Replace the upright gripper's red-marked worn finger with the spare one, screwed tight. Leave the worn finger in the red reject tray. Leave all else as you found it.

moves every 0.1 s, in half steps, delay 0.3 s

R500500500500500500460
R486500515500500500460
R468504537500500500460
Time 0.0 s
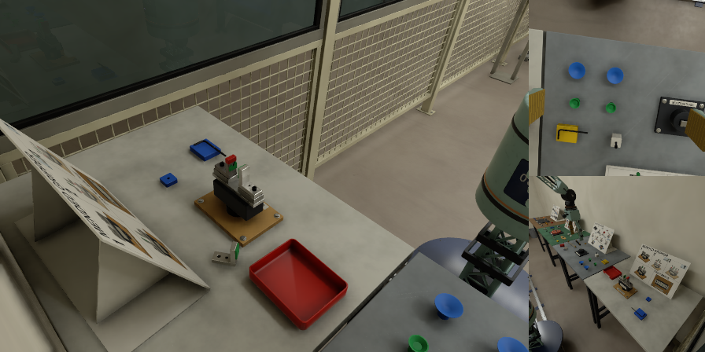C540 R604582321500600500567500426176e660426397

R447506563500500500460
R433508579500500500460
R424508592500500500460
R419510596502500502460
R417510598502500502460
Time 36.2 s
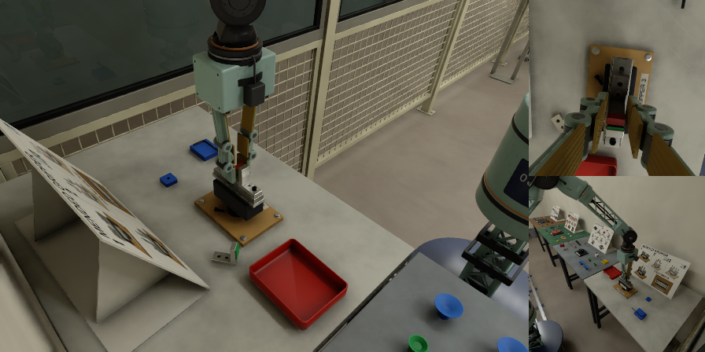C540 R491625407500600500575500566021e581466427

hold
R500476500
R500452498
R503428494
R507424489
R526432467500496498500
R540450444498488496500
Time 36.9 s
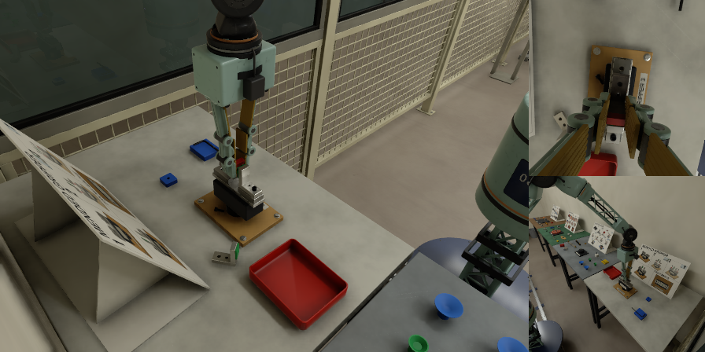C540 R491620407500600500575500566021e583464427

R551478423497478492500
R555496415493472489500
R558512412489468487500
R560522414490468485500
R555534415490468485500
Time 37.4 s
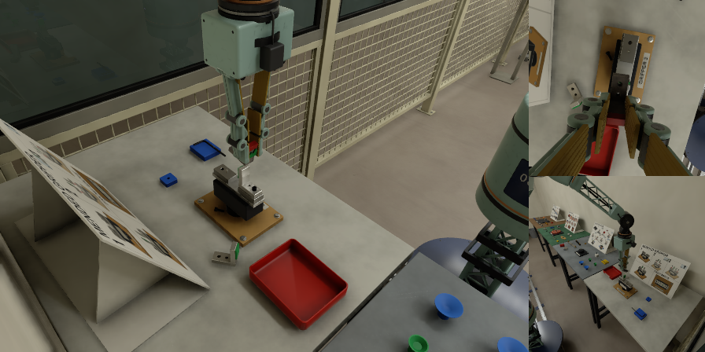C540 R499605396501600499569500572021e593455423

R553544419492466485500
R550554425492466485500
R548564429492468485500
R541576438491470487500
R533582451493474487500
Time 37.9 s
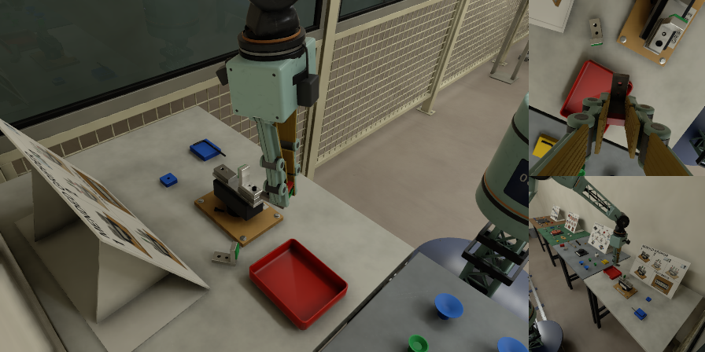C540 R514611373514599495544499590021e592459412

R521576470495482491500
R510562485496492496500
R502536496
R500512500498500502500
hold
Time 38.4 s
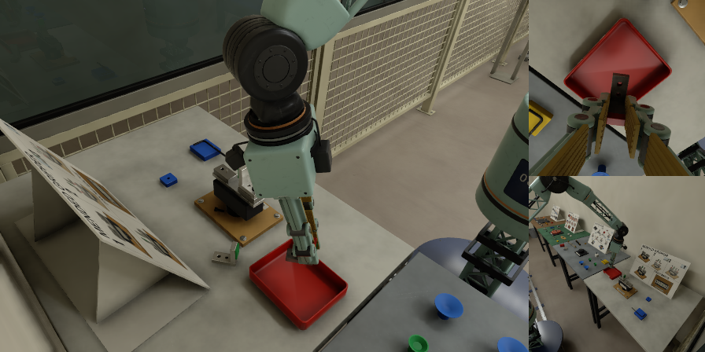C540 R524629359526597496521499598021e584473400

hold
R498520500502500502500
R498538500
R498548500
R498544500
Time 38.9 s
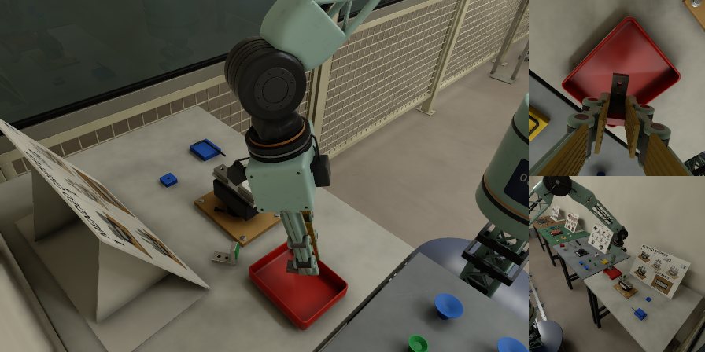C540 R524635358526596495519500598021e583475399

R498532500
R500522500500502502517
hold
R500502500500500502500
hold
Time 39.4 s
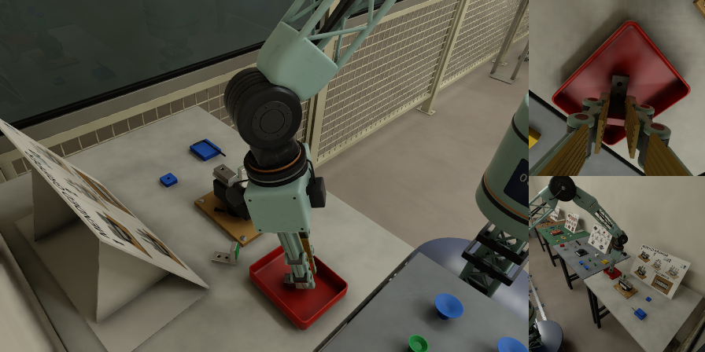C540 R524646358526596496519499598021e579482397

hold
hold
hold
hold
R500476500
R496454504
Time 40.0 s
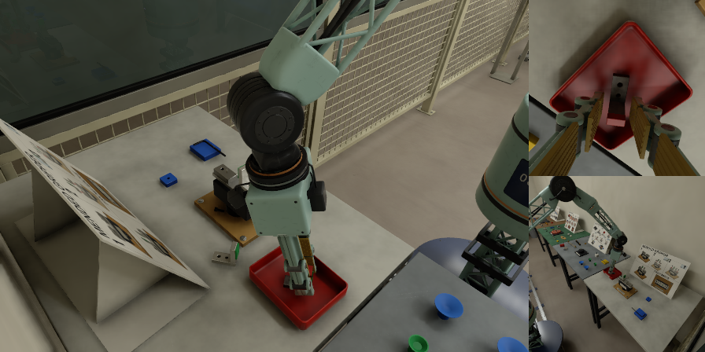C540 R524647358525597496519500598038e579482397

R472444513501500506500
R443454524503500510500
R422462534502500514500
R409472539504500521500
R405486540505498525500
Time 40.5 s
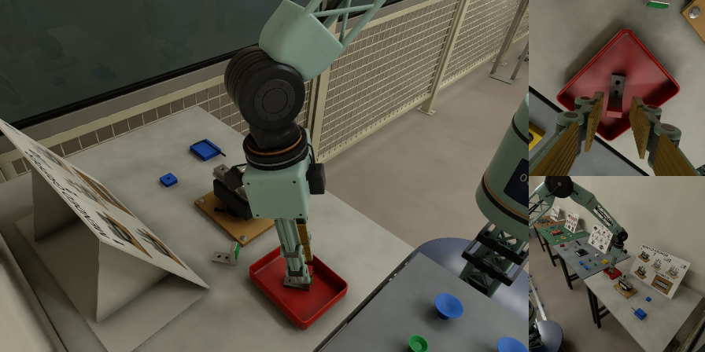C540 R520638359522598496519500598038e581477399

R407494540505498527500
R426510532504500521500
R449520521502500514500
R473518509503500508500
hold
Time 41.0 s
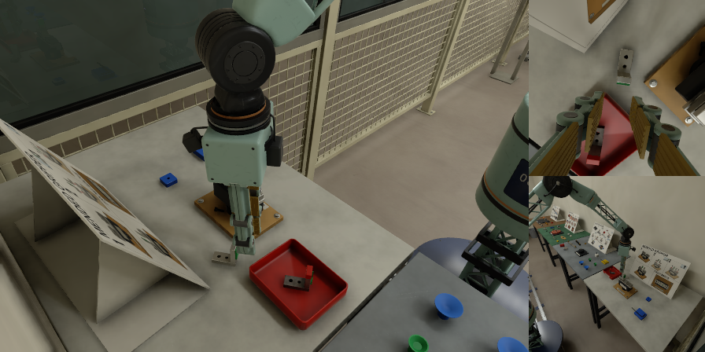C540 R496633370505600499519500598038e580476405

R500500500
hold
hold
hold
R500524498
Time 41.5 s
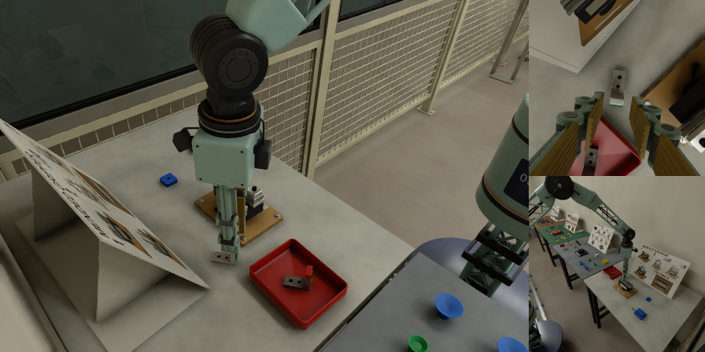C540 R491635372501600500519500598038e578478406

R500546498
R498552498
R500536500
R500518500
hold
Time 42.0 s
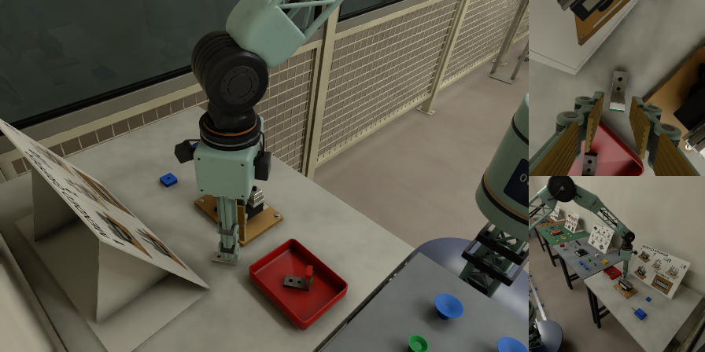C540 R491642372500600500519500598038e576481405

hold
R500500500500500500471
hold
hold
hold
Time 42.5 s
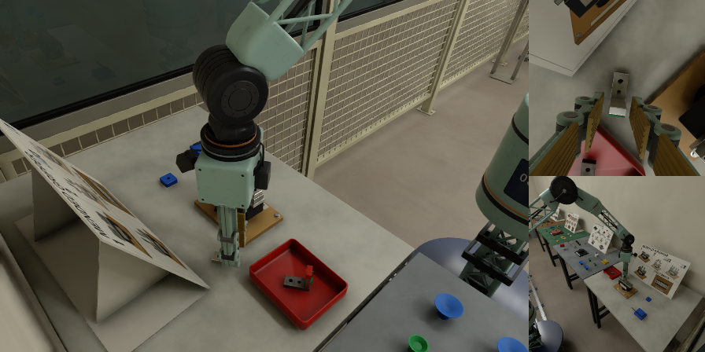C540 R491645372500600500519500598038e574484404

hold
hold
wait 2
R500478502
R500454502500502500500
R499424506500508500500
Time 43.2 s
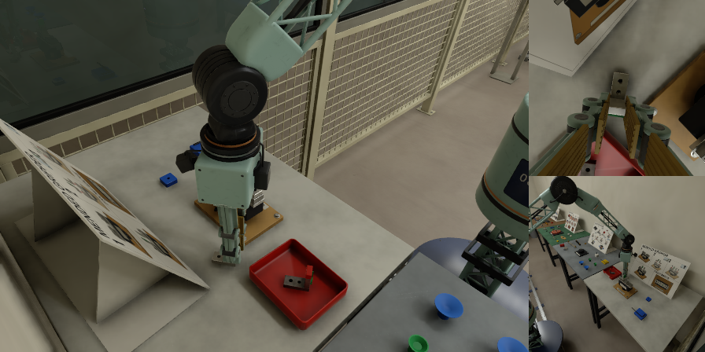C540 R491645372500600500519500598021e574484404

R499412514500514500500
R499404526500522498500
R498402536500528498500
R495408546500532498500
R496414556500532498500
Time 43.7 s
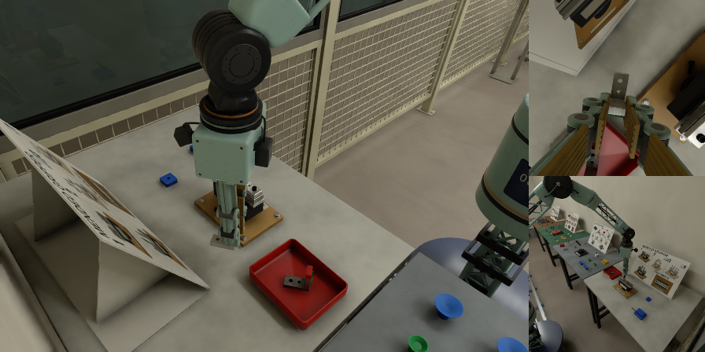C540 R491631373499600500524500597021e580475407

R494426572500530496500
R495440584502530496500
R492468592502530498500
R492496592502530498500
R492534578502528498500
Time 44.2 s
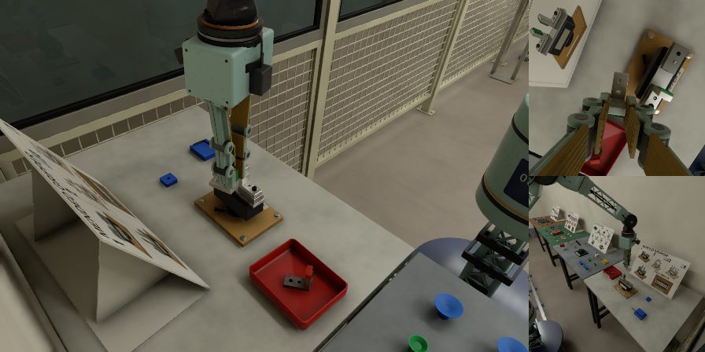C540 R490607387499600499550501586021e587462418

R496558558502524498500
R499568532504514500500
R500560516502506502500
R500534504502502502500
hold
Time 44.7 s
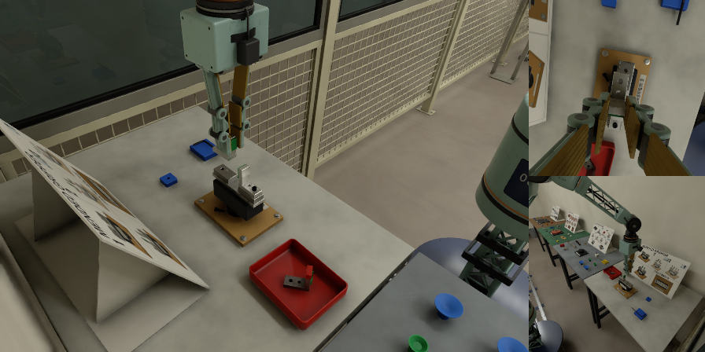C540 R488609408501600499572500570021e585461429

hold
hold
hold
R500508500
R500516500
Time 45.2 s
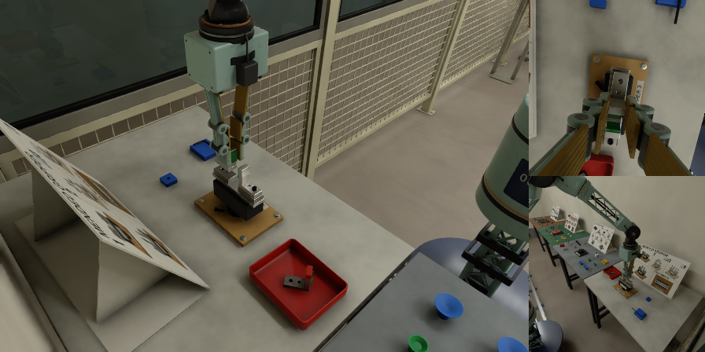C540 R488617410500600500573500568021e582464429

R500518500
R500514500
R500510500
R500510500
hold
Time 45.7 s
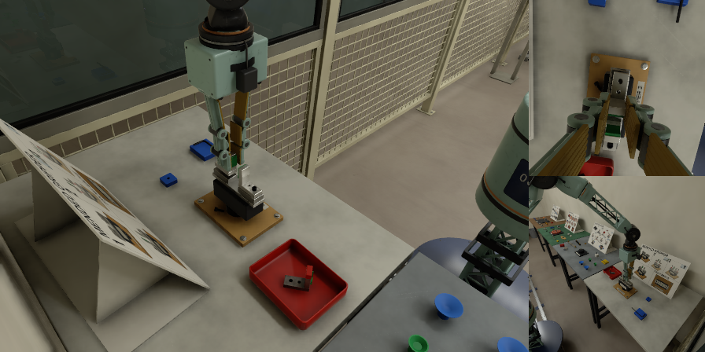C540 R488620410501600500573499568021e581466429

hold
R500502500500500500517
hold
hold
hold
hold
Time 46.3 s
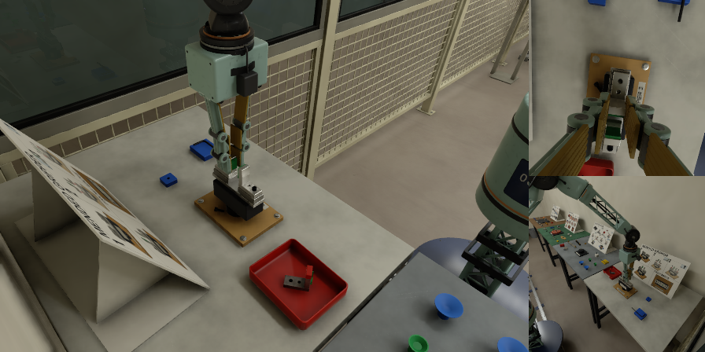C540 R488622410501600500573500568021e580466429

hold
R500494500
R500468500
R498440498500502500500
R491430489500510500500
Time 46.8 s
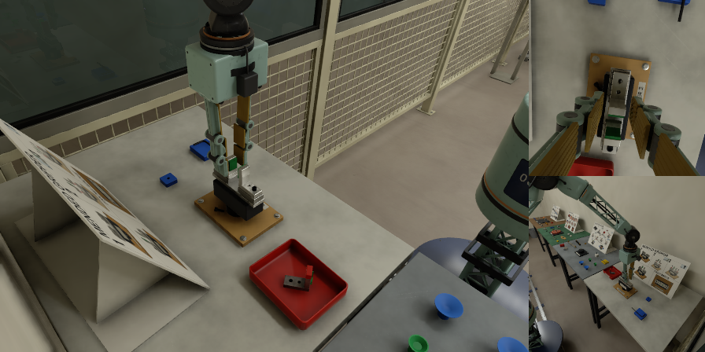C540 R488622410501600500573500568038e580467429

R478444480500520500500
R467476470500544498500
R463508466500568498500
R465536468500578500500
R473548473500580500500
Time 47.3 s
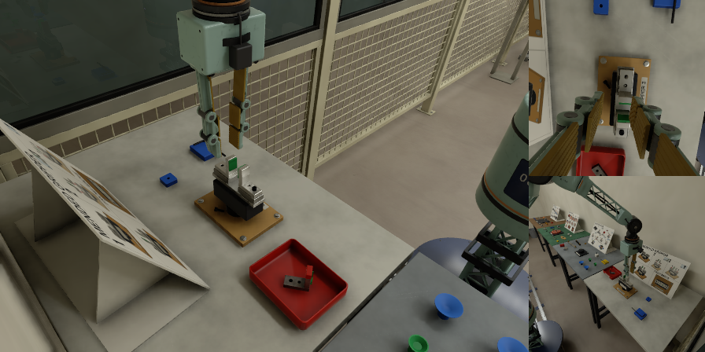C540 R485608407500600500581500559038e585462429

R480552480500580502500
R484560484500580502500
R491560489500580502491
R495560493500580502500
R498562498500578502500
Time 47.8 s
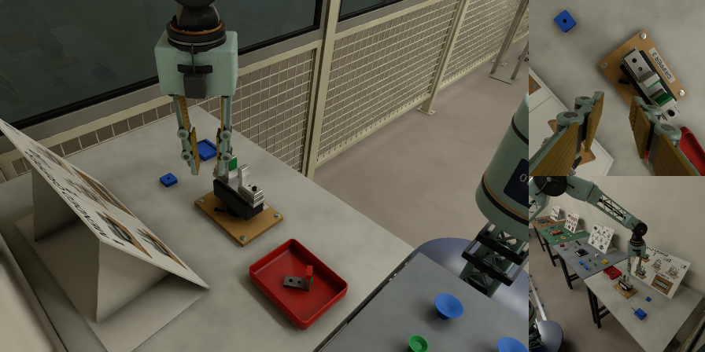C540 R477618400501600501599499489038e577472424

R500562502500562504500
R502562502500540502500
R504542502498520502500
R500516502
hold
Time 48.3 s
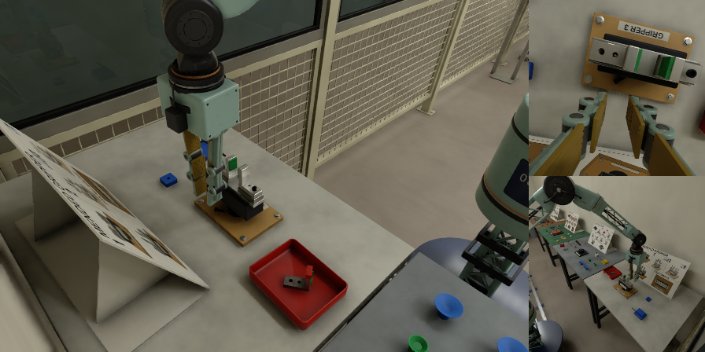C540 R477635399501600501571500430029e570481421

hold
R510522505
R515540512
R515548514
R511534511
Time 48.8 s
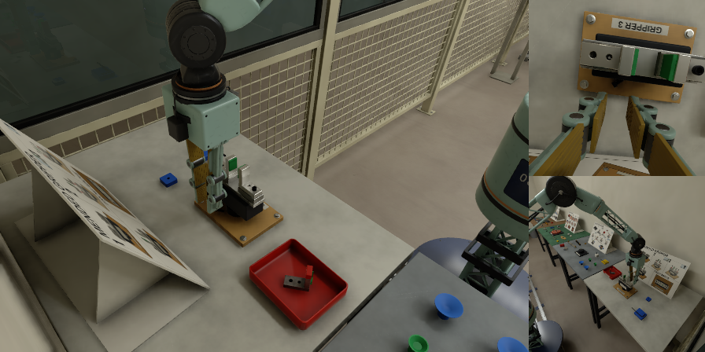C540 R477639399500600500568500426029e569483422

R508520505
R502512500
R502504496
R503502492
R503500488
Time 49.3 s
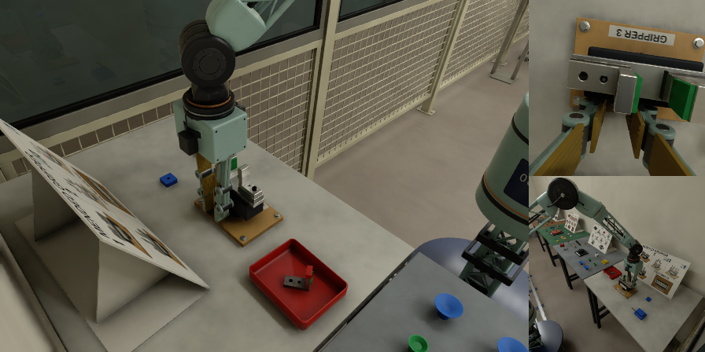C540 R480648402500600500568500426029e567486422

R503500488
R501500486
R501498486
R501500488
R501500492
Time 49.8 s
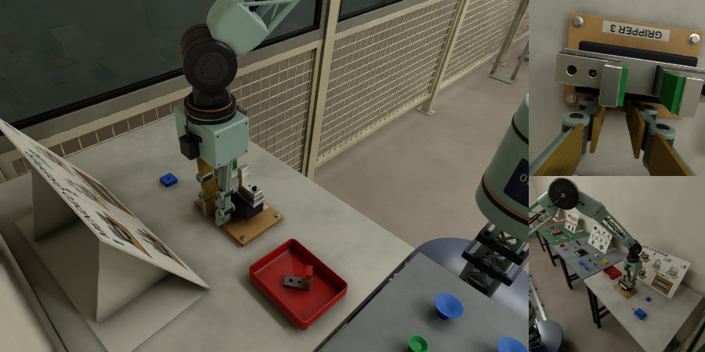C540 R481648399500600500568500426029e567486421

hold
hold
hold
hold
hold
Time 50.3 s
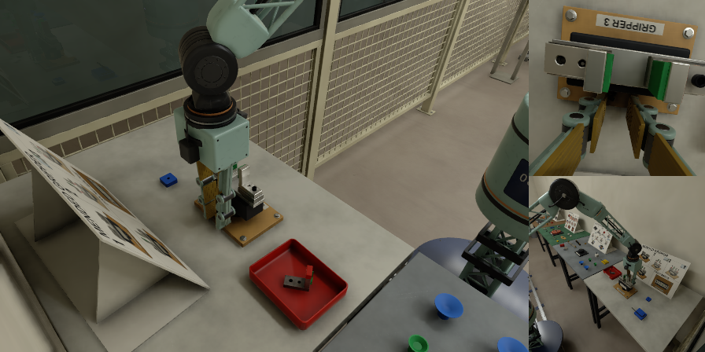C540 R481648397500600500568500426029e567486419

hold
hold
R496500504500516500500
R493500507500532500491
R491500509500540500500
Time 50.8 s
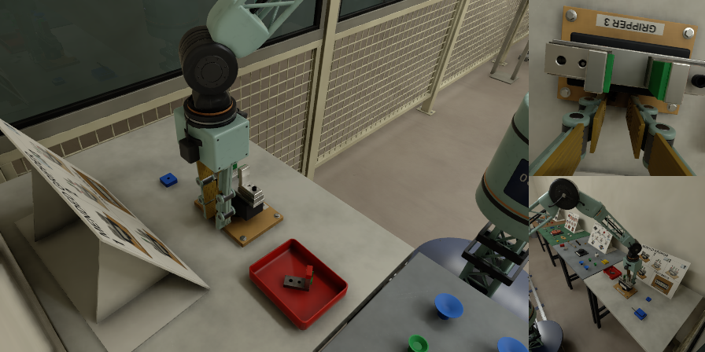C540 R481648397500600500568500426029e567486419

R493500509500538500500
R495502506500522500500
R498504502
hold
hold
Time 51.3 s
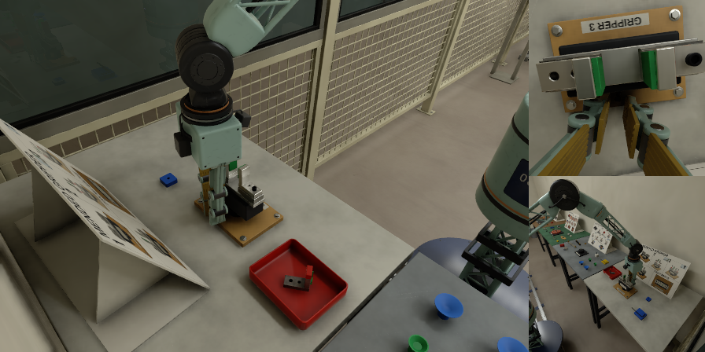C540 R479648399500600500544500410020e567487420

R500502500500500500480
hold
hold
hold
hold
hold
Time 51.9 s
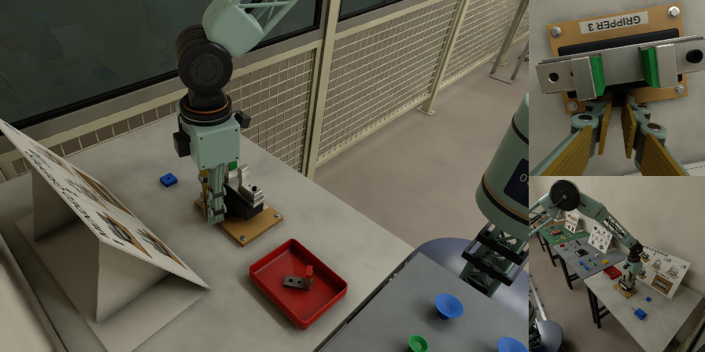C540 R479649399500600500543500410015e566488420

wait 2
R492476495500500504500
R485450490501498508500
R479422490508490519500
R475418491513482530500
R480420496514478536500
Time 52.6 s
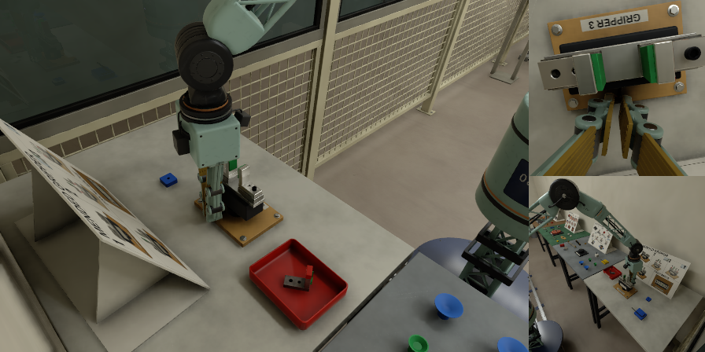C540 R478646398498600500543500410009e567487421

R484432498514476538500
R490444501510476535500
R492446503505476533500
R495448506495480530500
R497452508487484525500
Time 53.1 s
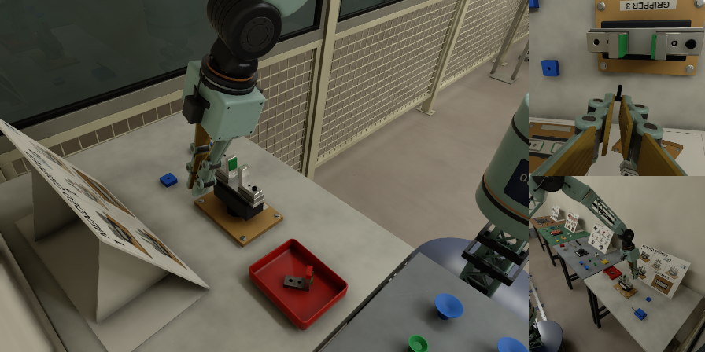C540 R472626397470595506556522420009e581469418

R501458510480488522500
R500464514478494520500
R502470518476496520500
R506476517478496518500
R508478517478494518500
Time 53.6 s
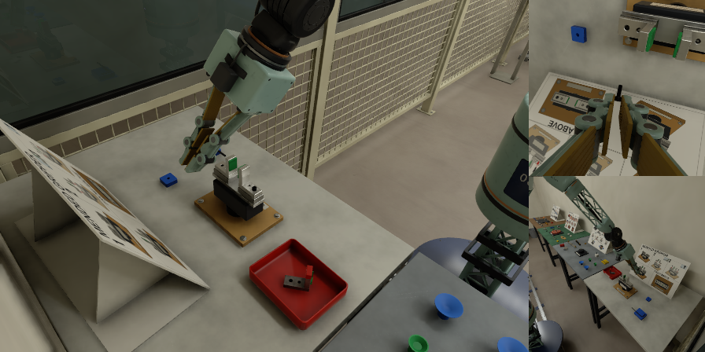C540 R471613399447585492560531426009e593455424

R512482517478492518500
R508486519478486518500
R510490521480480516500
R512492521478474514500
R512494521475472511500
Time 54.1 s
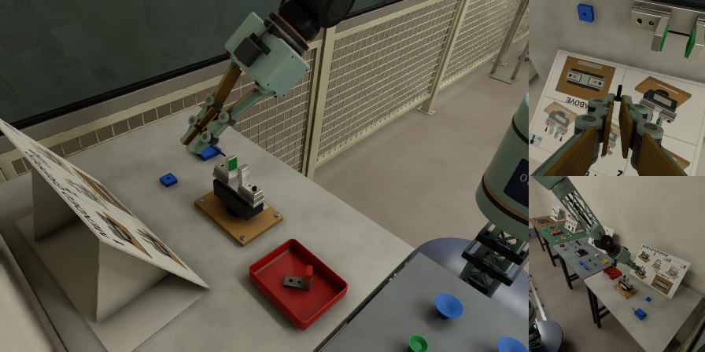C540 R473606404435571474559526424009e596450436

R512500523473472507500
R512504523471470507500
R512506523469468505500
R512510523467464505500
R514512522470462503500
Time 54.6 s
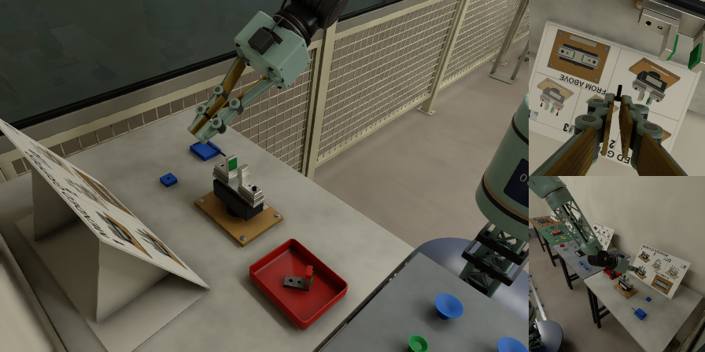C540 R476603410436556448571520433009e591453452

R512516521470460501500
R510518519472460501500
R508520517474462501500
R508520515478466502500
R507520511484468500500
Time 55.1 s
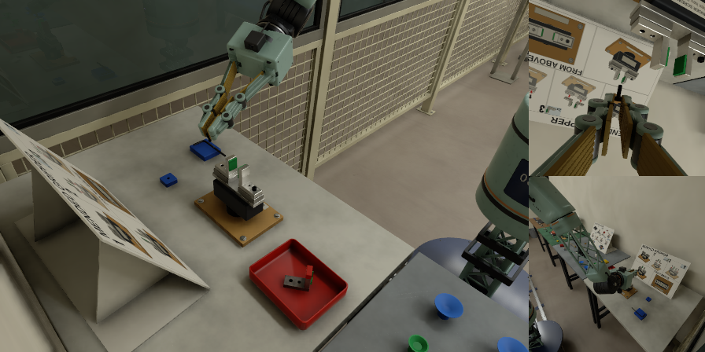C540 R479605415456539419589507455009e577469472

R505520511488468501500
R505520509490470501500
R505522507488472501500
R503526506486474500500
R503538506486482499500
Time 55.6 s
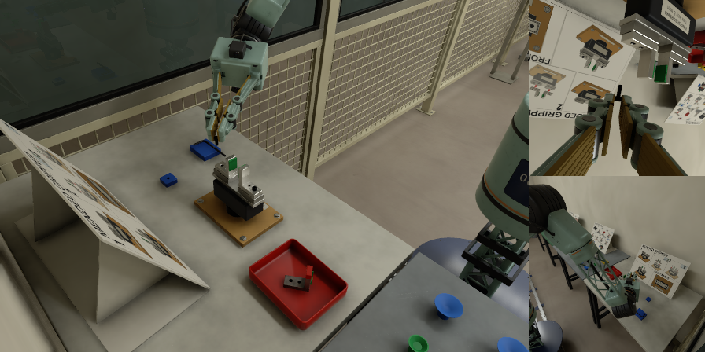C540 R481609418481526405598503481009e564490483

R503548506487490495500
R502536504
R500516502
hold
hold
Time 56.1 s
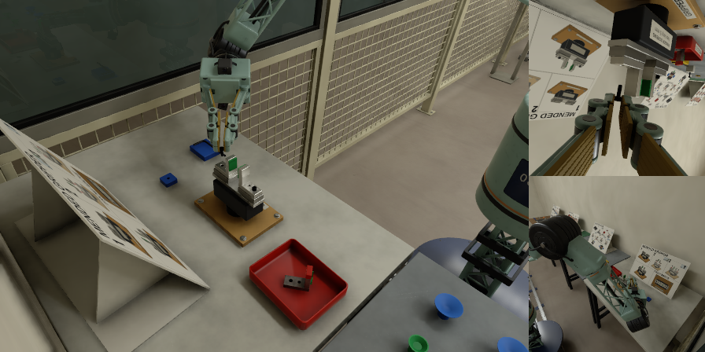C540 R483618420502516401600499502009e554511487

R498512498506500505500
R498520498509500507500
R498520498
R500516500504500502500
R500514500
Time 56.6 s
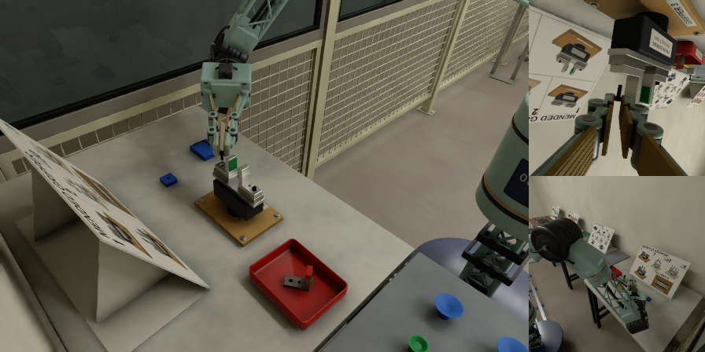C540 R483620420501517401600502501009e553513487

R500512500
R500512500
R500512500
R500508500
hold
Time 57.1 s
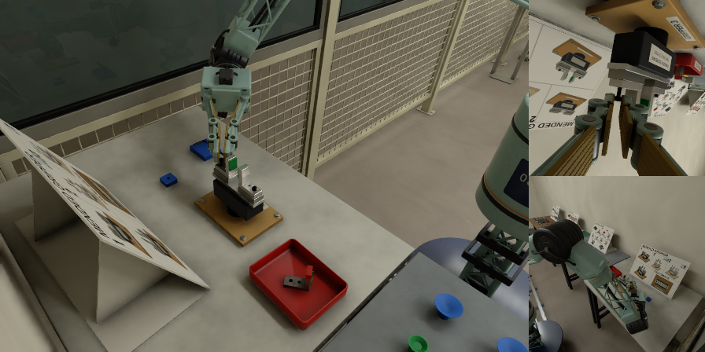C540 R482625420501519402600503501009e553515487

R500500500500504500500
hold
hold
R498500500500498500510
R498500500498500502507
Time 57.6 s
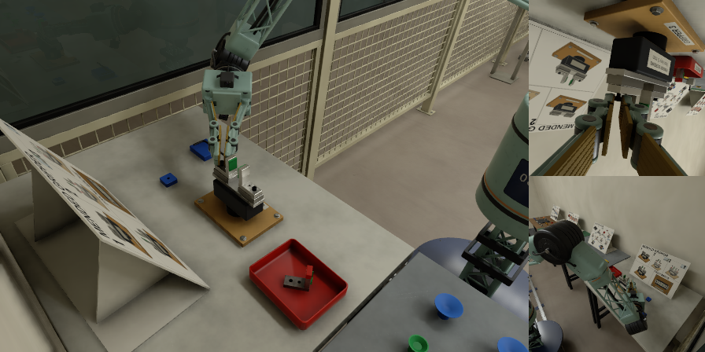C540 R483626420500519402600503500008e552516487

hold
hold
R502498500
R501486506
R500472514502500500500
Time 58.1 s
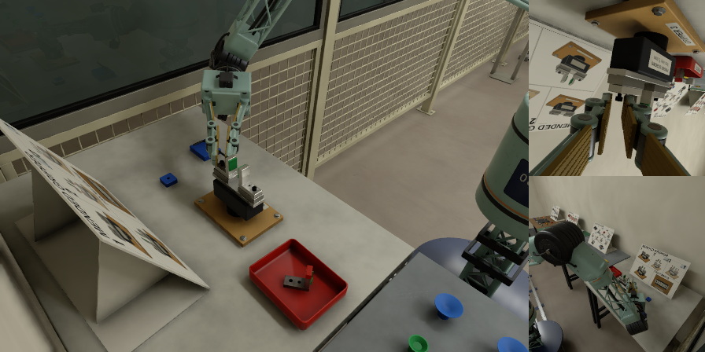C540 R482626420500519402600504501016e552516487

R500466518508504501500
R498468516512510503500
R499476510513516509500
R498486504513520513500
R498490502512520517500
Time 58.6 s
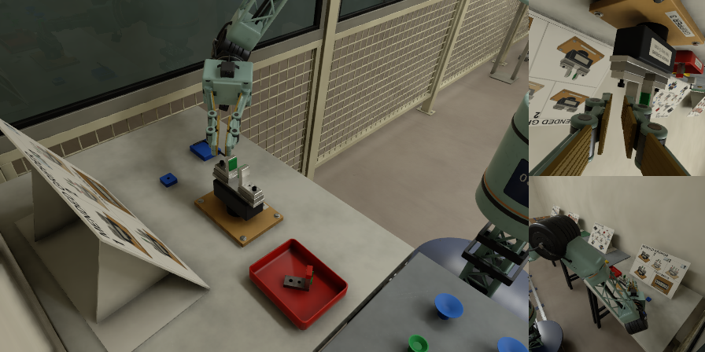C540 R482620423498522402600504498016e555511488

R498492502514520520500
R500492502518520520500
R500490500522520522500
R498490500528520523500
R498492502534520524500
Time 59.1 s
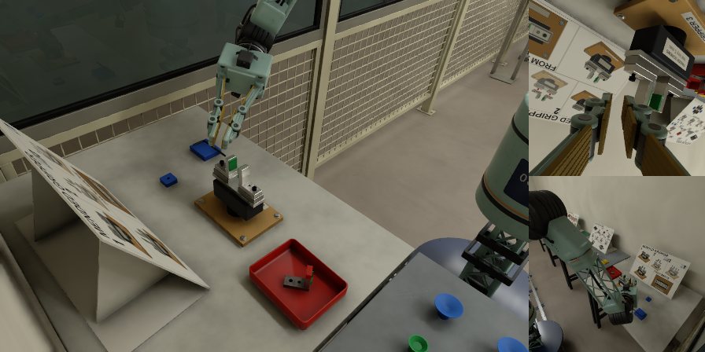C540 R482617424476530408596520481016e563494487

R498490500541518527500
R498490500547516527500
R498492496554512524500
R498492498556510522500
R498492496558506518500
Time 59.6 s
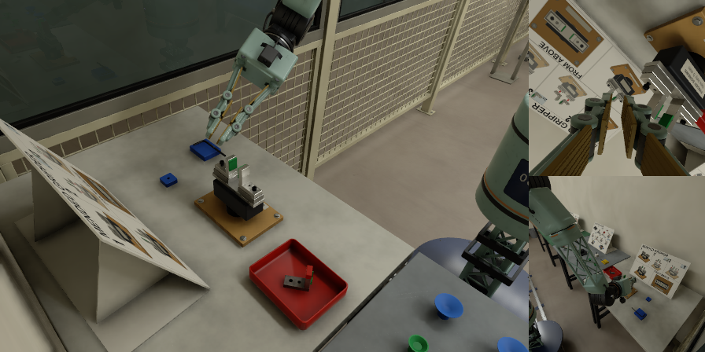C540 R481615424451544425583550475016e574474479

R498494496559504514500
R497494494557502510500
R497496494556498506500
R497494494552496502500
R497496494551496497500
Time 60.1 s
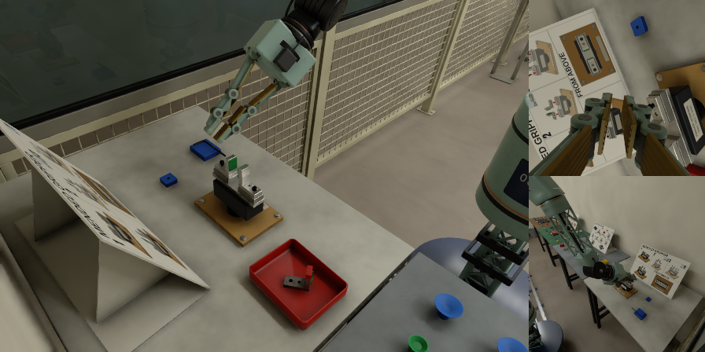C540 R481613423437563454570571502016e588456461

R497496492543498491500
R497498490536500486500
R495498491530502485500
R495500491528504483500
R493500491526504483500
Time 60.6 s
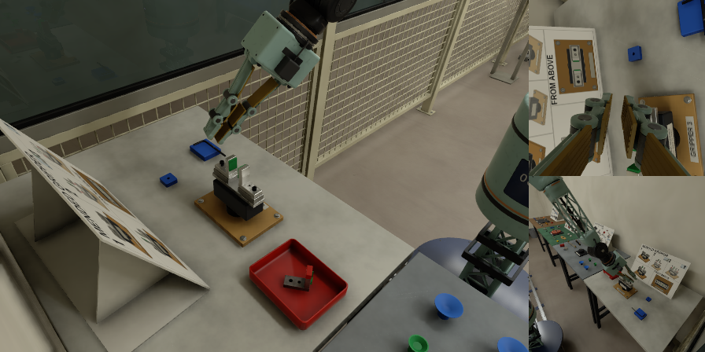C540 R481613422440578480570562535016e596449446

R491498493526504483500
R490498497526504483500
R493504493526502481500
R495506493523496476500
R495508493517492474500
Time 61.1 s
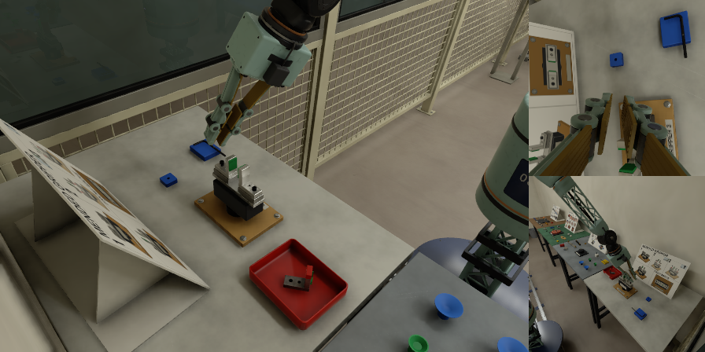C540 R481613420453588501579541546016e597449435

R496510496511488471500
R497512494505486470500
R497514494497484470500
R498514496491484469500
R498522498485484470500
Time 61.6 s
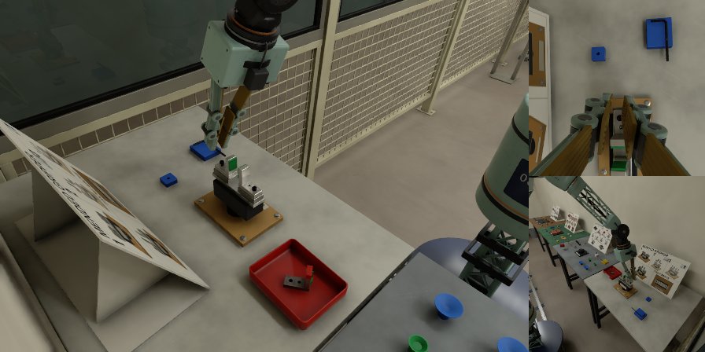C540 R481615419473595513582516555016e591456428

R498528498480486476500
R496520500485490486500
hold
R500500500498500500500
hold
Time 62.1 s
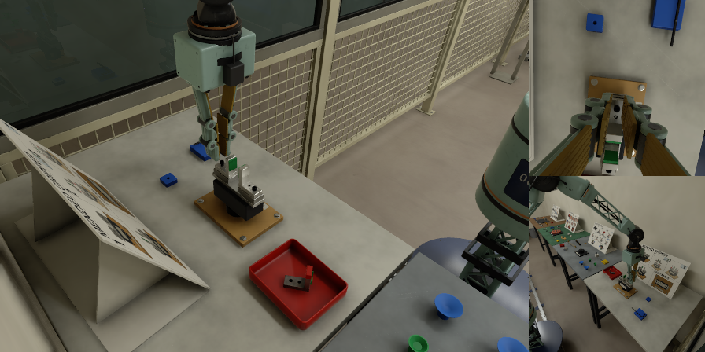C540 R481620417499600502574499567016e579468432

R500502502500500500497
R497510506
R497522508
R497526508
R496518504
